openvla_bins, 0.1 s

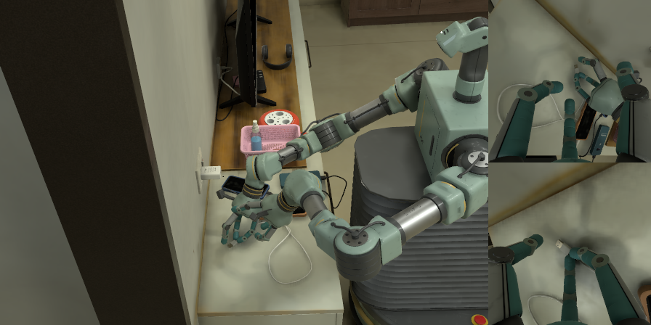R -21 230 1722, -29 90 33, 68 -5 73, 31, tips 0 -54 147, 7 4 148, -7 4 148. L 41 184 1578, -45 52 72, -77 -63 -3, 68, tips 0 85 146, 18 -10 147, -18 -10 147. Base. Camera 1280, -7 -77 -63

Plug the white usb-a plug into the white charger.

129 125 126 128 129 128 29 128 128 128 128 128 128 128 128 128 128 128 128 128 128 128 123 128 128 128 128 128 128 128 128 128 128 128 128
